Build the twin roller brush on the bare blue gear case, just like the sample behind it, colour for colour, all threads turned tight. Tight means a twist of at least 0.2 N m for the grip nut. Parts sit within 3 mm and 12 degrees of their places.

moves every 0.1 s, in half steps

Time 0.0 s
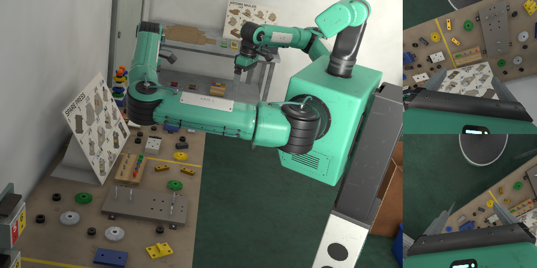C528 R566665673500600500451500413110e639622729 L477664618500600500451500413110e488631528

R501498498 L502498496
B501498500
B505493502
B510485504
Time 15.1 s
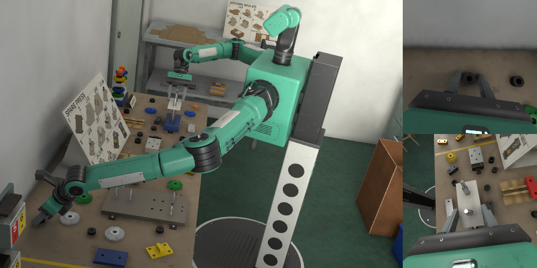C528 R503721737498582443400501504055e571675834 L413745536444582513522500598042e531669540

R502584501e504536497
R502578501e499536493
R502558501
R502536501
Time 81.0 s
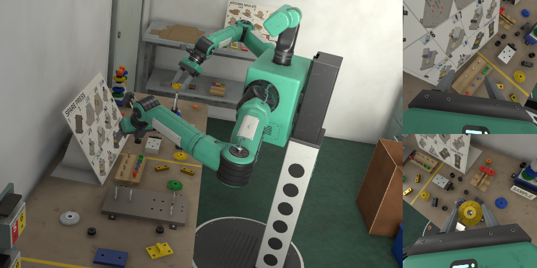C528 R502700738456582464437500578057e576650836 L467708615472582550586499551073e555670531

L466488403499498502500e523518498
R502498501 L466490403
L466494403
L466502403498498499500
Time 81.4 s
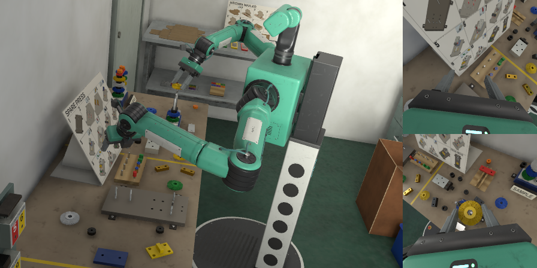C528 R502700738456582464437500578057e576650836 L459707593471582550586500551073e560673531

L465512404e497504501
L467522405
L468532408499498502500
L470542411
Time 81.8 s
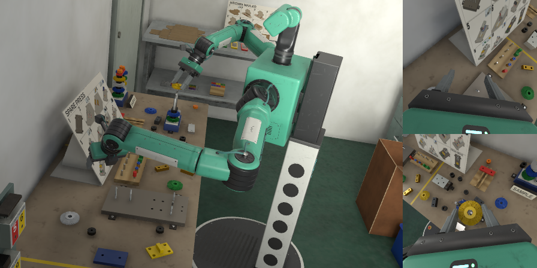C528 R502700738456582464437500578057e576650836 L451713572470582549585500552073e560673531

L471546414498498499500
L472550417e473492505
L471554419499498502500e468494506
L472556417499498502500e458486508
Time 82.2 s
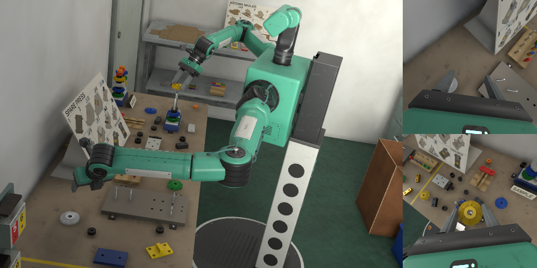C528 R502700738456582464437500578057e576650836 L444725554470582549585499553073e554671532

L472554417e447472512
L476546428e446470513
L481534444e450476515
L490522466
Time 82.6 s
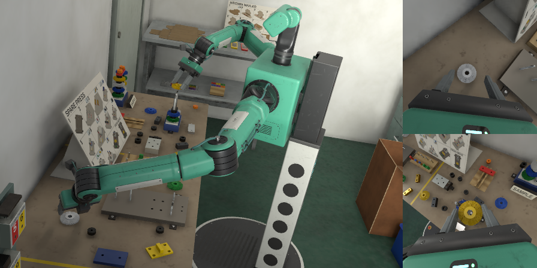C528 R502700738456582464437500578057e576650836 L438735539470582549585499553073e543666534

L496508487499498502500
hold
L504496502
hold
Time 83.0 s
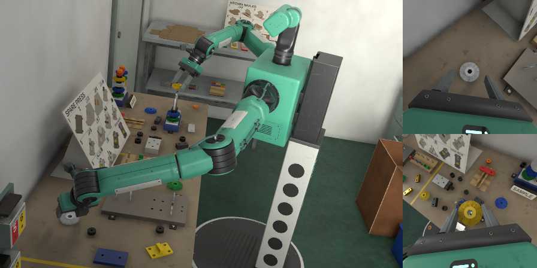C528 R502700738456582464437500578057e576650836 L438736538469582549584500554073e542665535

hold
hold
L503494504
hold
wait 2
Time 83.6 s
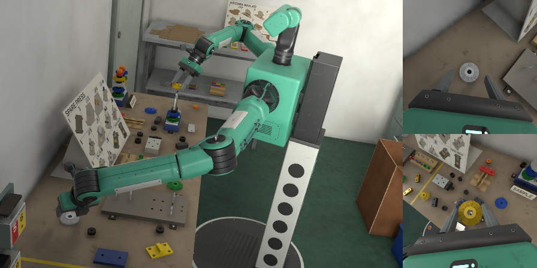C528 R502700738456582464437500578057e576650836 L438736538469582548584500554073e542666535

R502512501 L501502503500506500500
R501524503 L499508506500512500500
R501532503 L495512511500516500500
R501538503 L494516513500520500500
